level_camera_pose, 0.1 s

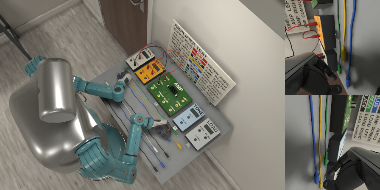R 146 1306 259, 49 57 -66, 80 -1 59, 6, tips 15 32 124, 15 61 125, 7 44 74. L -140 1307 650, -48 57 66, -81 1 -59, 6, tips 15 -32 124, 16 -62 125, 6 -44 74. Base. Camera 1348, 0 93 36, 100 0 0
R536827315549557434580499559006t500500500i500500500m500500500 L465827412452557566419501441006t500500500i500500500m500500500 B500500500

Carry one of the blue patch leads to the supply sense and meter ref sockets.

R536829314551553432580500559006i500501500m500500499 L465829412450553568419500441006t499500500
